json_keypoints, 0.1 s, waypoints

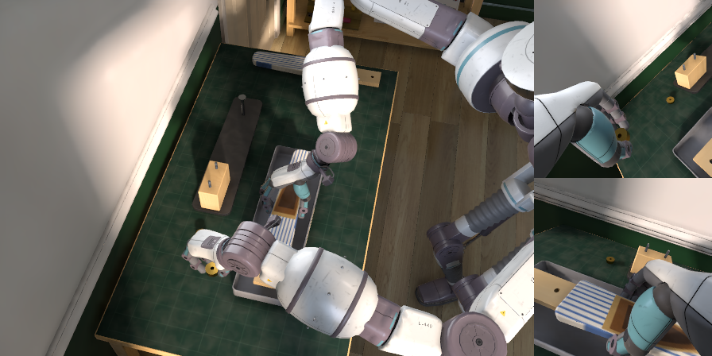R 673 -140 75, 15 27 -95, 87 -50 -1, 68, tips 22 12 153, 29 101 155, 5 100 154. L 907 81 264, 0 0 -100, -69 72 0, 21, tips 22 -40 153, 31 -80 154, 5 -83 154. Base. Camera 942 725 1503, -14 -56 -82, -96 27 -2
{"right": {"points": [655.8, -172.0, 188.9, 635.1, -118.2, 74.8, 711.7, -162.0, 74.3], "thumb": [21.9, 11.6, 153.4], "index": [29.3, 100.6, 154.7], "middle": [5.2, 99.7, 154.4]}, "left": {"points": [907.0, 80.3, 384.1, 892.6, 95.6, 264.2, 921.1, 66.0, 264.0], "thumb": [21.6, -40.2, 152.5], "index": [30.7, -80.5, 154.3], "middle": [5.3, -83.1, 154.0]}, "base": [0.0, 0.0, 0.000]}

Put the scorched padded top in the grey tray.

{"right": {"points": [656.2, -173.4, 179.2, 642.1, -122.6, 65.2, 707.1, -159.3, 65.2], "thumb": [24.8, 47.7, 148.2], "index": [29.8, 78.2, 150.7], "middle": [5.9, 87.5, 151.4]}, "left": {"points": [906.2, 79.0, 383.9, 897.0, 89.1, 264.0, 915.3, 70.3, 263.8], "thumb": [23.9, -63.2, 144.5], "index": [29.8, -65.6, 149.6], "middle": [6.4, -75.1, 151.0]}, "base": [-0.2, 0.0, -0.001]}
